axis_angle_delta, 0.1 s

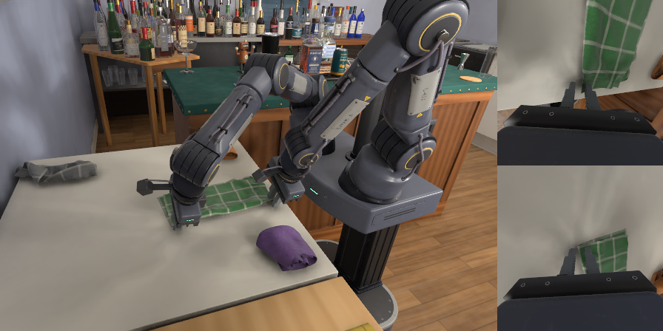R 577 71 803, 12 -42 -90, -6 -91 42, 18. L 316 70 802, 1 -43 -90, 0 -90 43, 18. Base. Camera 685 681 1301, -37 -79 -49, -91 40 4

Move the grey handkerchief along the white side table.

right position: 0.0 1.5 0.6; rotation: 0.46 -0.59 0.67 0.4
left position: 0.0 1.5 0.6; rotation: 0.85 -0.04 -0.52 0.5
base: 0.0 0.0 0.0
